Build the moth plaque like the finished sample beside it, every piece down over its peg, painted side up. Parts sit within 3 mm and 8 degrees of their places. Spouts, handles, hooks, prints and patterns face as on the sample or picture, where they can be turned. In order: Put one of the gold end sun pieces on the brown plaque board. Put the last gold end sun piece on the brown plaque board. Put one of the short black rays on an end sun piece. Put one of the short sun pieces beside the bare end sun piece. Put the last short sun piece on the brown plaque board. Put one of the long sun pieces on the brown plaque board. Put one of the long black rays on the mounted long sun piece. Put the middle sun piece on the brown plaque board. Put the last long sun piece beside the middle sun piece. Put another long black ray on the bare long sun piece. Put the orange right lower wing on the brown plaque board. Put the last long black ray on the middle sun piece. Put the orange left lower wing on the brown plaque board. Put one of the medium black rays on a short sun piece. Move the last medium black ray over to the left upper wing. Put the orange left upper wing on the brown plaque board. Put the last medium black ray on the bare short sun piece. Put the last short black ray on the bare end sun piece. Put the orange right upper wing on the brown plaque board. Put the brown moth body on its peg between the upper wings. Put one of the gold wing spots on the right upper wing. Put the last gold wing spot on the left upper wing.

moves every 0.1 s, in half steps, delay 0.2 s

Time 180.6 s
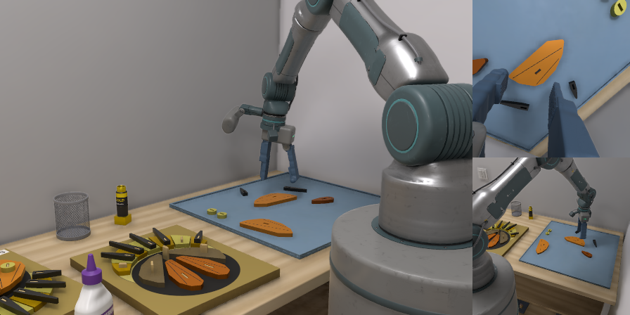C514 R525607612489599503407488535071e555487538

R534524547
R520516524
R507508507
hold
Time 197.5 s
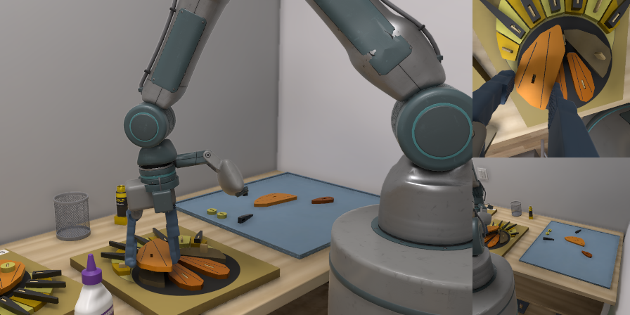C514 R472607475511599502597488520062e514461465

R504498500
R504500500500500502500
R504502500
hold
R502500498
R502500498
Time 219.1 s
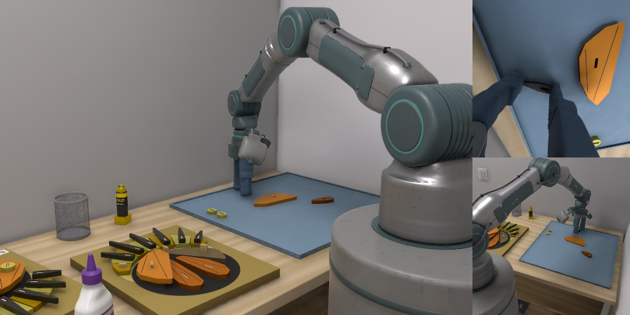C514 R508618610502600492529492405049e540504540

R499492492
R494484480500496500500
R487472463500490500500
R476464440500482500500
R466458417500476500500
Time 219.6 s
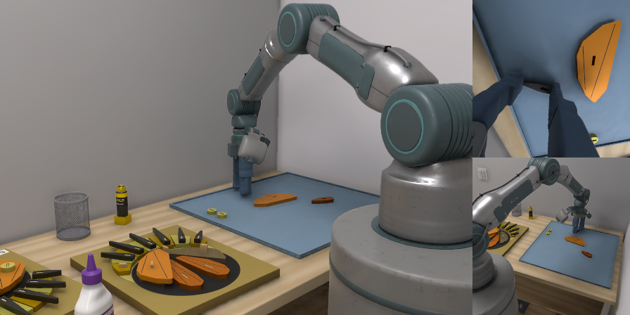C514 R506616606503600492532492406049e539500538

R461456399500470500500
R458458391500468500500
R458462391498468500500
R456472392498468498500
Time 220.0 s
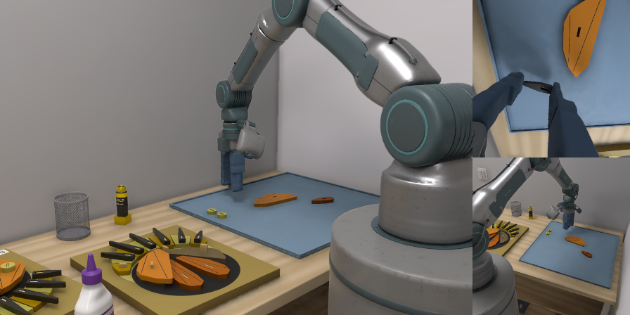C514 R499608588504600494550493413049e535485527

R456482394498468498500
R456492392498468500500
R458496391498468500500
R458496391498468500500
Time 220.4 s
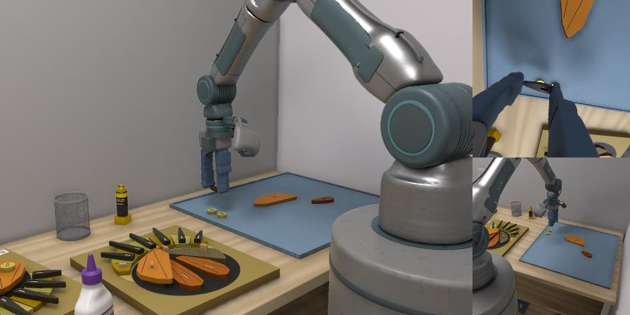C514 R489604565506600495570492429049e530475515

R456496394498468500500
R456498394498468500500
R456498394498468500500
R456498394500468500500
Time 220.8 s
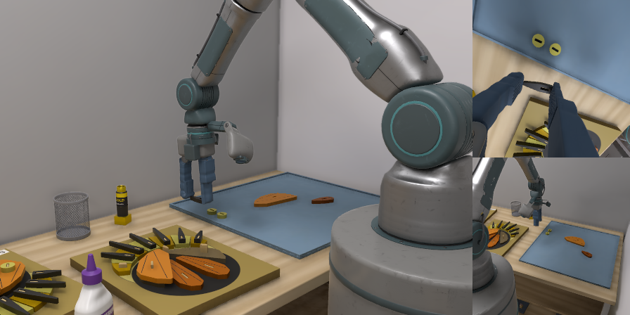C514 R481604546507600495582492444049e524470504

R456498396500468500500
R456498396498468500500
R458498395498468500500
R458498395498468502500
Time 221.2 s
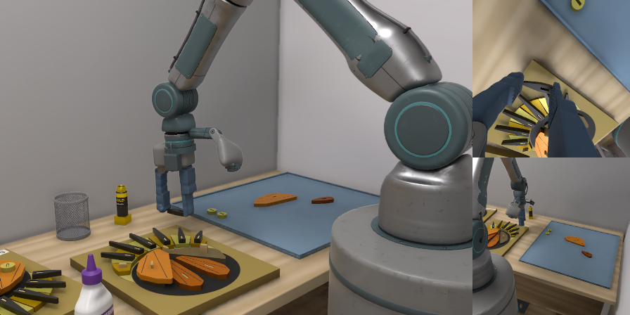C514 R472604525508600497593491463049e518467493

R456496394498468502500
R454496394498468500500
R454498396498468500500
R457502400498470500500
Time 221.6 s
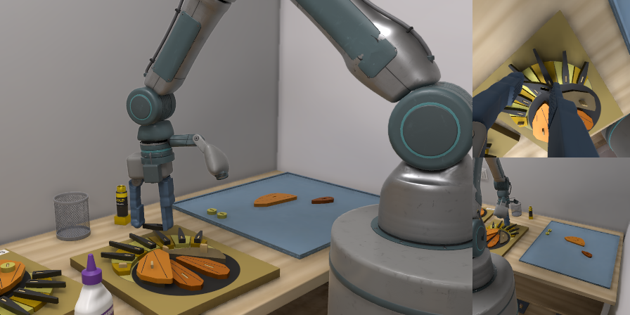C514 R461604502509600499599491488049e513466481

R459506407498472500500
R467514423500476500500
R475518442500482502500
R487516465498490502500
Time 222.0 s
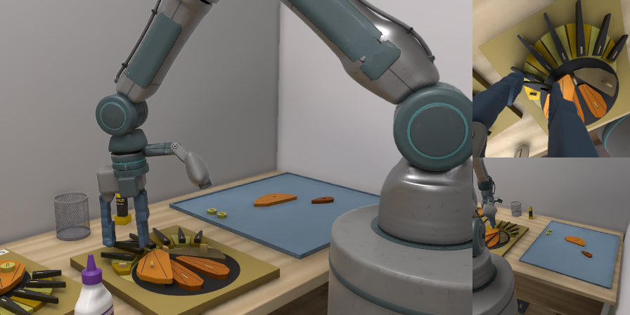C514 R454606486510600501599490505049e507469471

R495508484
R502502496
R504498498500500500500
hold
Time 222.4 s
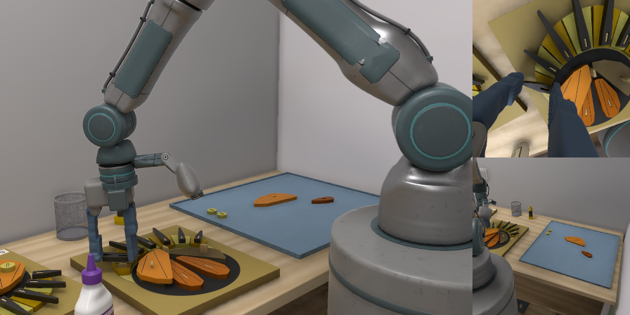C514 R452609482509600500599491509049e505470469

R502498500
hold
R502500500
R502500500
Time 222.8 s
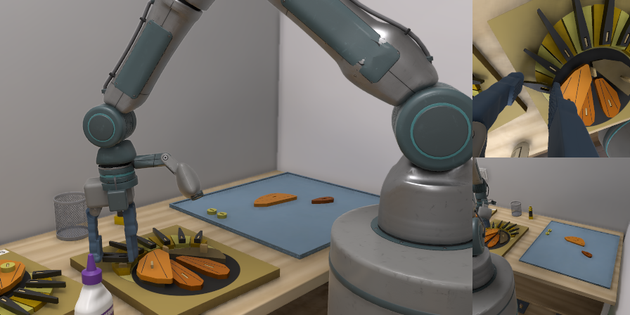C514 R452609481509600500599491510049e505470468

R502502498
hold
R502500500
R502500500
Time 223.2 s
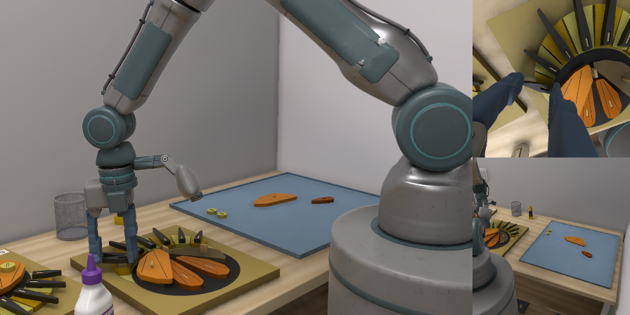C514 R452610481509600500599491510049e504471468

R502502500
hold
R504502500
R504504500
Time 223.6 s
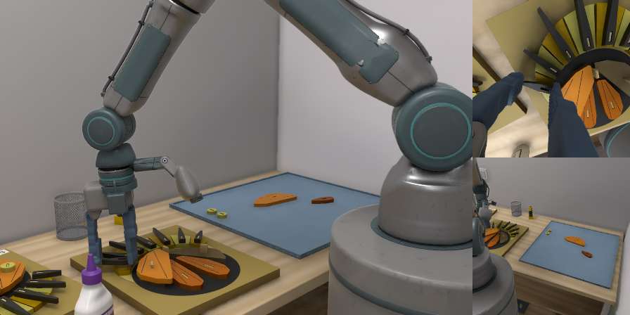C514 R452610481509600500599491510049e504471469

R502506500
R502506500
hold
hold
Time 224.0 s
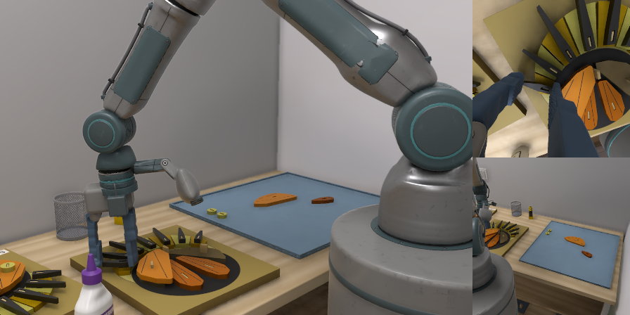C514 R452612481509600500599491510049e503472469

hold
R502498500500500500510
R502498500500500500504
hold
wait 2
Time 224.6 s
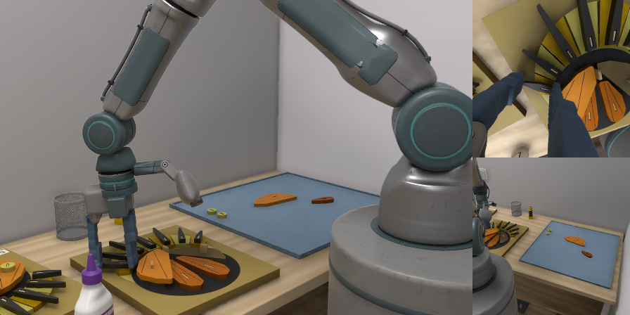C514 R452612481509600500599491510056e503472469

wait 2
R502494498
R504490498
R504484500
R506476503
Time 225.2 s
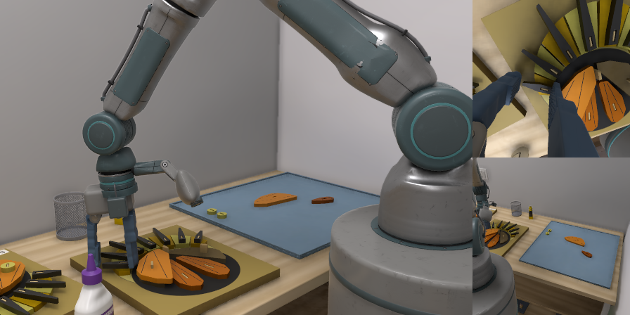C514 R452612481509600500599491510053e503472469

R513470513500502500500
R525468530500508500500
R541472548500512500500
R555480569500518500500
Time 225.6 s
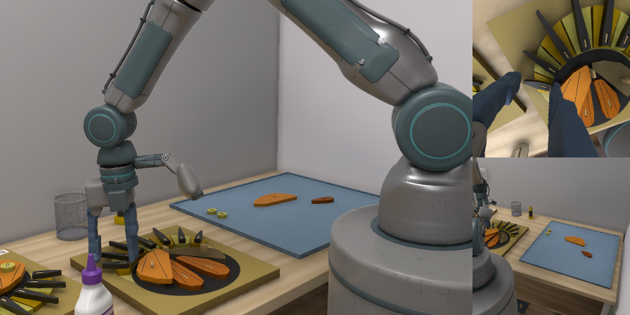C514 R453608483509600500599491509053e507469470

R564488582500522500504
R571494592500524500500
R573498594500524500500
R573498594502524500500
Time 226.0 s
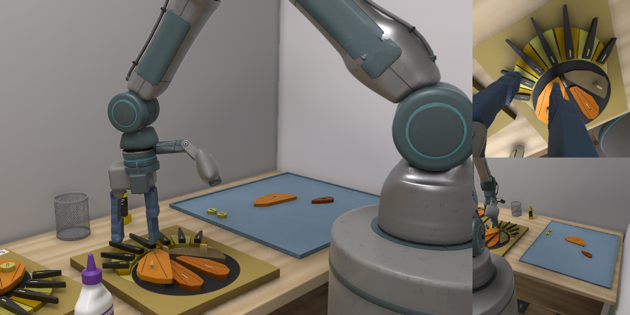C514 R465604500509600498599491494057e514465479

R573496594502524498504
R573496594502524498500
R571498594502524498500
R571498594502524500500
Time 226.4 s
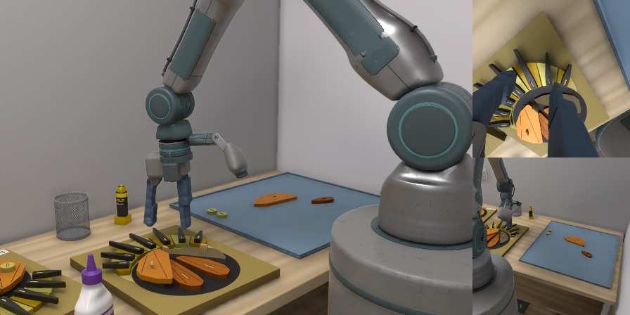C514 R479604518509600497597491477061e521463490

R571498594502524500506
R571498594502524500500
R571498594502524498500
R571498594500524498500
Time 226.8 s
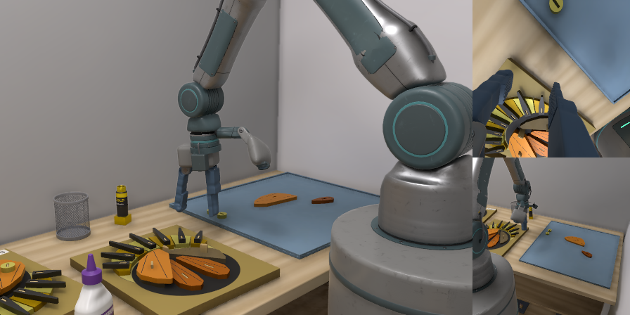C514 R491604535508600496593491463067e529463500

R571496594500524498500
R571496594502524500500
R571498594502524500500
R569500594502524500500
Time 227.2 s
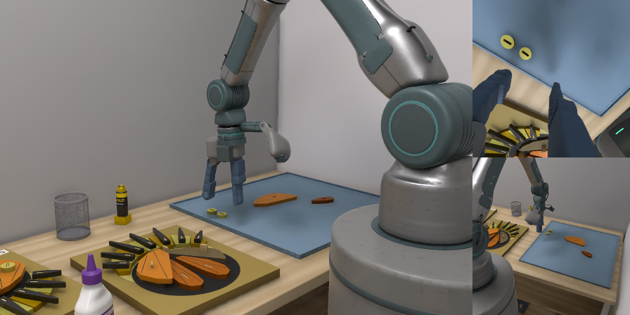C514 R507604556508600494584490446067e537466511

R569502594502524498500
R567510594502524498500
R567518592502524498500
R567526590502524500500
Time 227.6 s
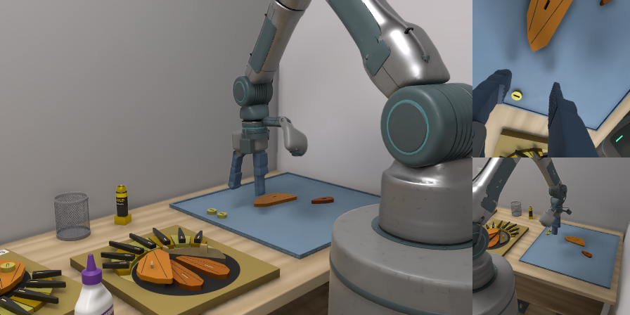C514 R519605573507600493575490435067e545471521

R562530583502522500500
R551530570502518500500
R535528549502512498500
R521520528502506500500
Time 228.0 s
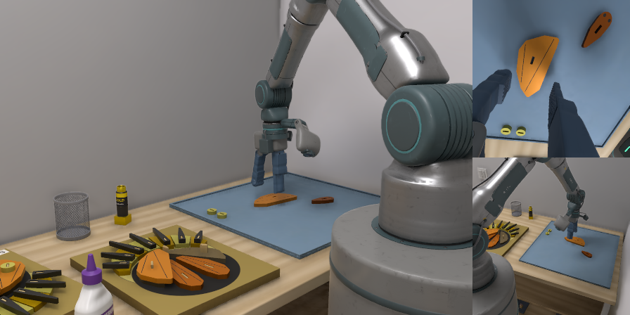C514 R531611590506599492564490424067e551481532

R509512511502504500500
hold
hold
hold
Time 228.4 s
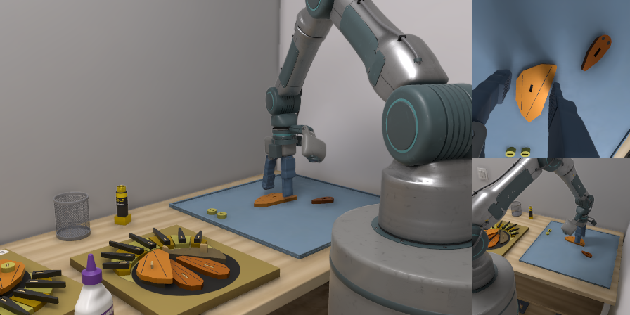C514 R535615596505600492560490420067e553485535

R500498498
hold
R502500498
R502502496498500500500
R502510496
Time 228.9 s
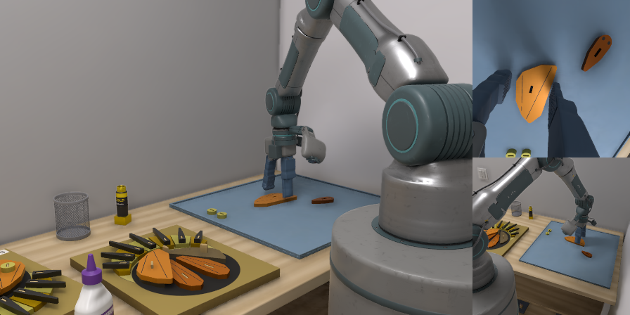C514 R535615596506600492560490420067e553485535

R500516496
R500516498
R500508498
R500502498
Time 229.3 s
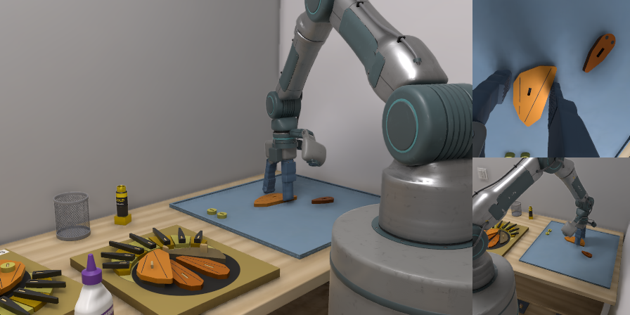C514 R535618596506599491560489420067e552487536

R500500496502500500487
R500498498
hold
hold
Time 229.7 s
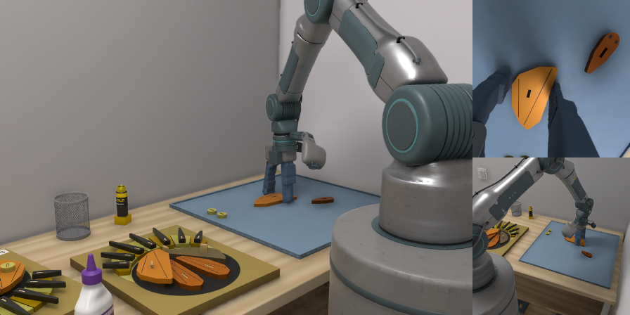C514 R535619596506599492560490420063e552487537

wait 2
R500494496
R497490492500502500500
R492484481500504500500
R484474461500508500500
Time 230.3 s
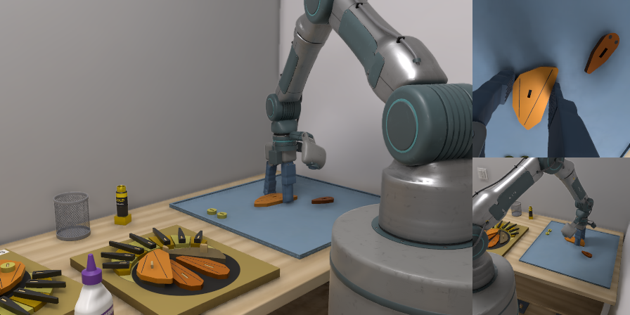C514 R536618596506599492560490420062e552486536

R474464440500512500500
R464456419500518500500
R457454402498522500500
R454454394498524500500
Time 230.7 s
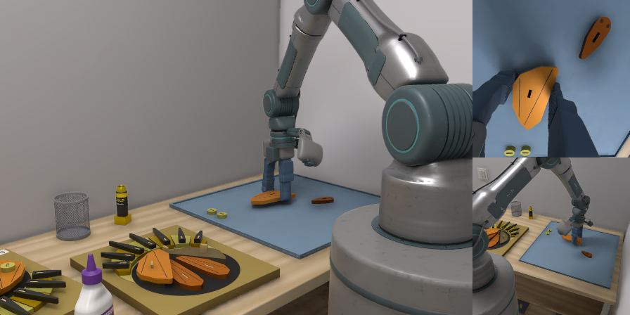C514 R532613588505600492554490417062e550478529

R454458392498524500500
R452466392498524500500
R452476392498524500500
R452486392498524500500
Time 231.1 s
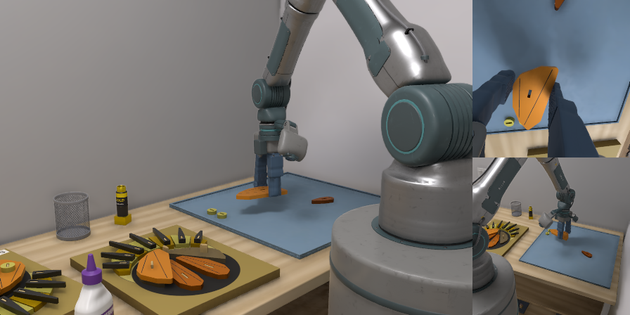C514 R523605567504600491540490409062e546466517

R454494392498524500500
R454498394498524502500
R452498394498524502500
R452498394498524502500
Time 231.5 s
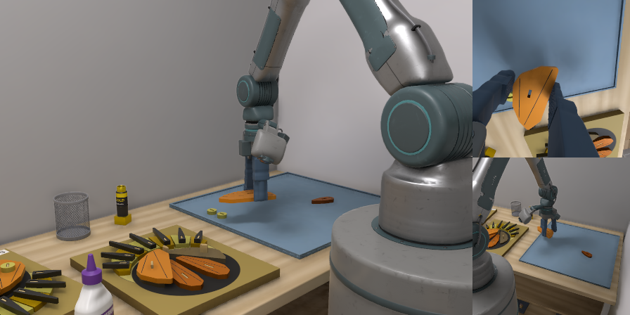C514 R513603546503600491523490403062e541460506

R452498392498524500500
R452498394498524500500
R454498394498524502500
R454498396498524502500
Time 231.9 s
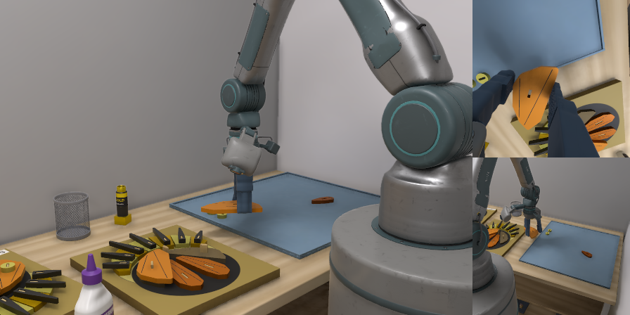C514 R504603525502600490507490401062e536456495

R454498396498524502500
R452500398496522502500
R457504406496520502500
R465508421498518502500
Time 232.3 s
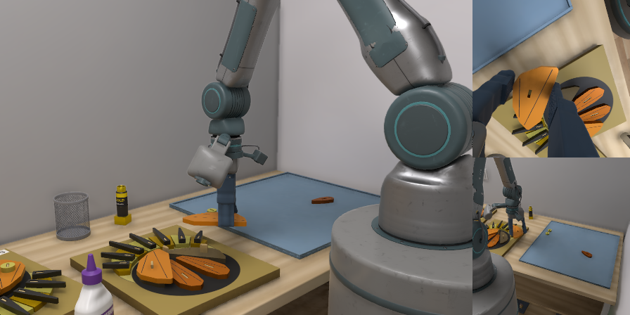C514 R494603505500600490490490401062e530455484

R475512442498514502500
R485514465498508500500
R495510484
hold
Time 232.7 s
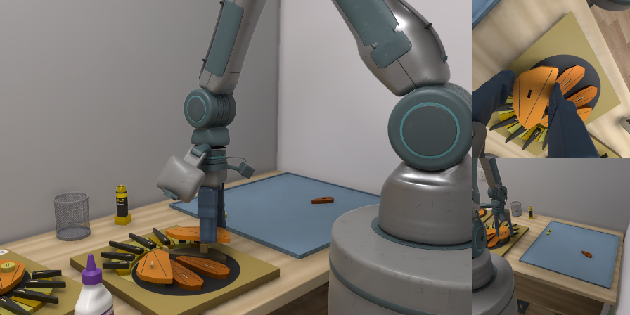C514 R488605490499599490479490403062e526456479

R502498498500500502500
hold
hold
hold
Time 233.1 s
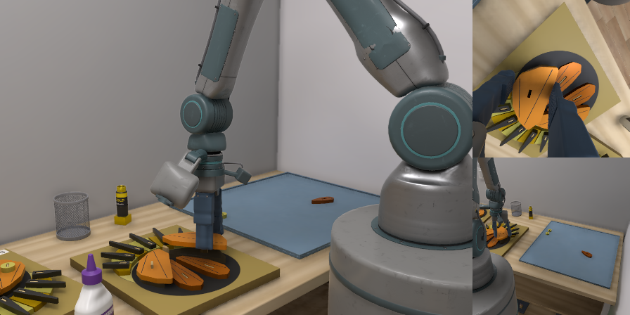C514 R487607489499599489478489403062e525456479

R502500500
R502502498
R504502498502500500500
R504502498
R504502500
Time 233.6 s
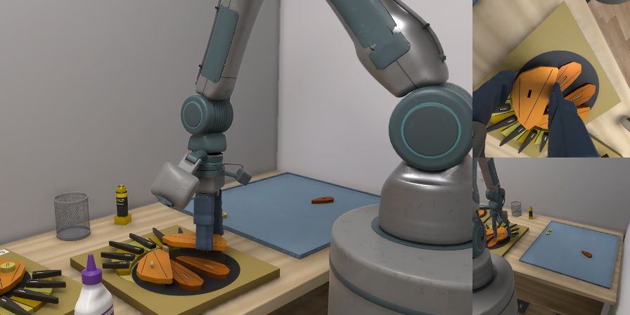C514 R487607489499599489478489403062e524457479

R502502500
hold
R502500500
R502504500
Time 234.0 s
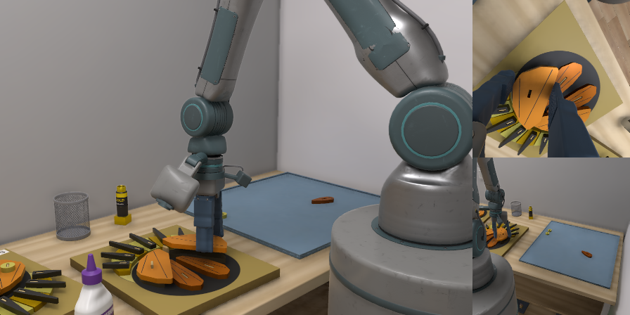C514 R487608489499599490478490403062e524457479

R504506500
R502508500
R502506500
R502506498
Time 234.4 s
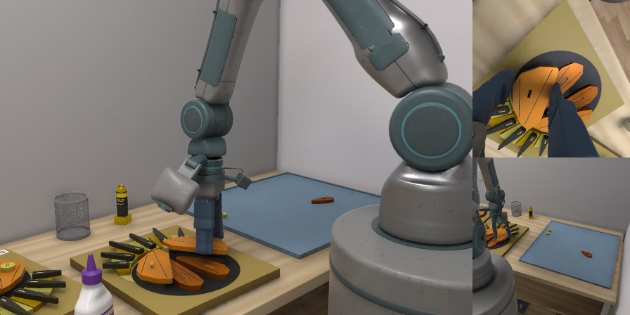C514 R487609489499599490478490403062e522458479

R502506498500500502500
R502508500
R502508500
hold
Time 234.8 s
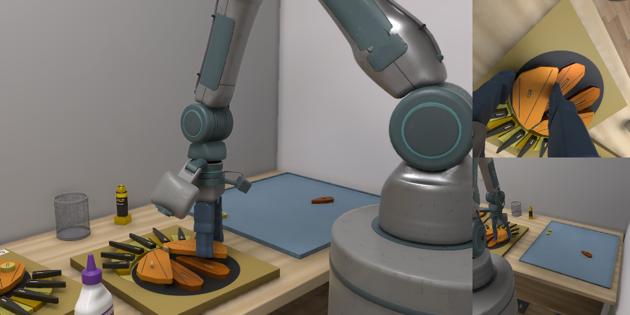C514 R487611489498599490478490403062e521459480

hold
hold
R502498500500500500510
R502498500500500500503
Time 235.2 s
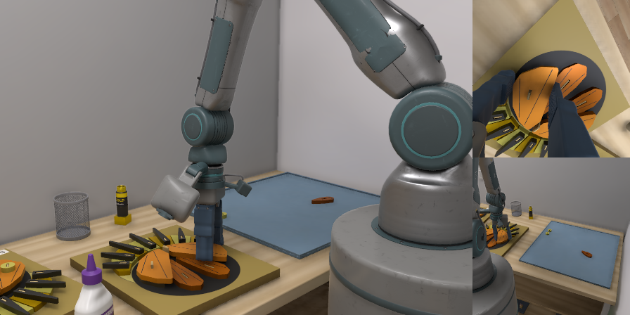C514 R487612489498599490478490403062e521460480

hold
hold
hold
hold
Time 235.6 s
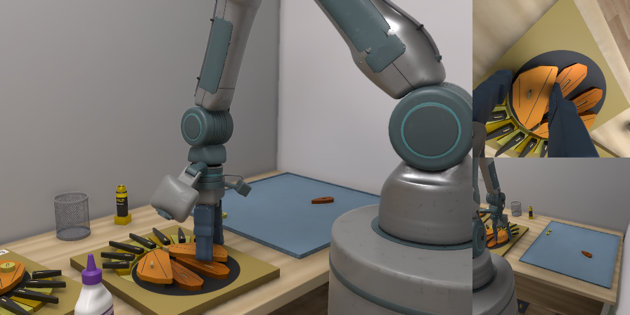C514 R487612489498599490478490403065e520460480

hold
R504496498
R504490498
R502484498
R502476500
R507472505
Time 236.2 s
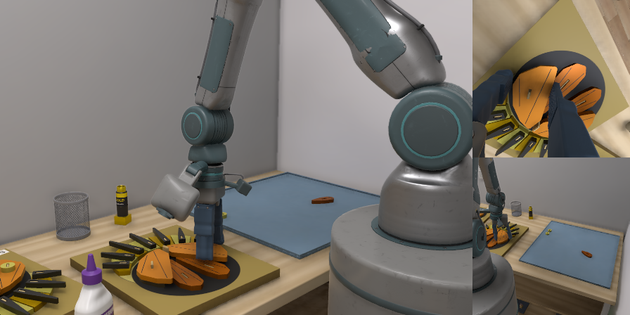C514 R487611489498599490478490403065e522459480

R516468517500498500500
R527472534500494500496
R541480556500490500500
R555488575500486500491
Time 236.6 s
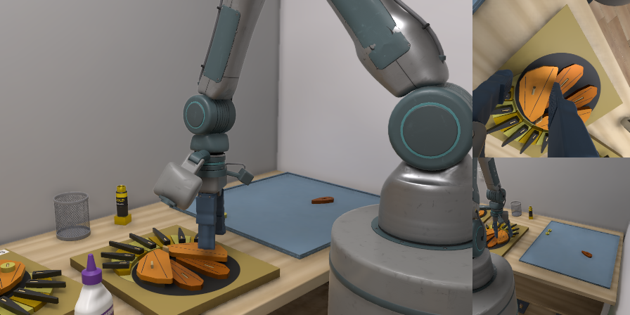C514 R489606492498599490480490403065e527455480

R564494588500484500500
R569496594500484500494
R571498596500484500500
R571498596500484500494
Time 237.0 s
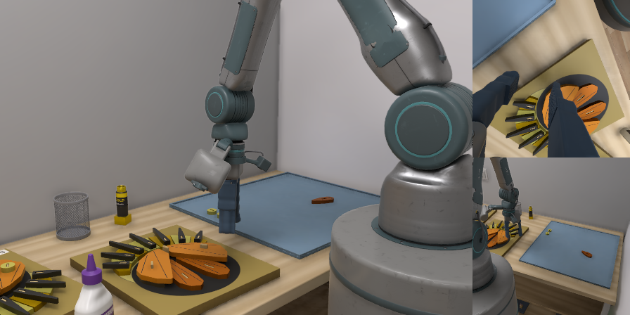C514 R501604508499599489490488401050e534455489

R571498596500484498500
R571498596500484498495
R571498598500484498500
R571498598502484498494
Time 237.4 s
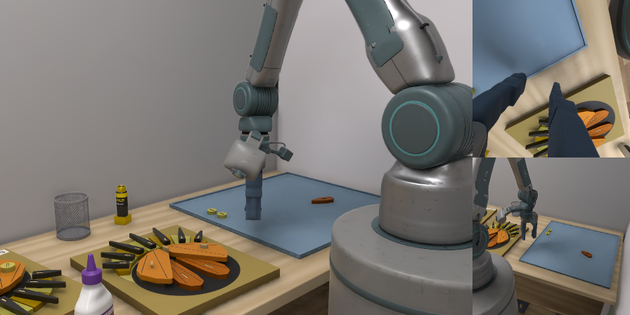C514 R514604527500599487501487401039e542456500

R571500598502484498500
R571500596502484498496
R571498596500484498500
R571498596500484498500
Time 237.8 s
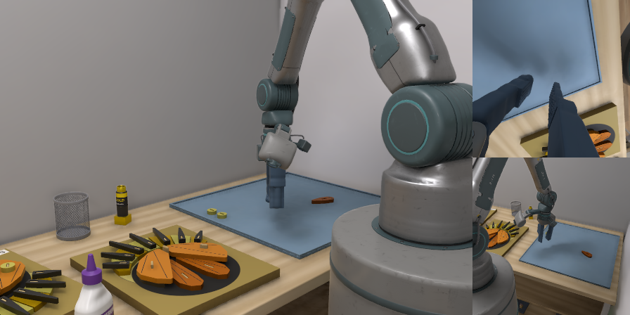C514 R530604549501599486514486402029e550459510

R571498598500484498500
R571504598502484498500
R571510598502484498500
R569518596502484498500
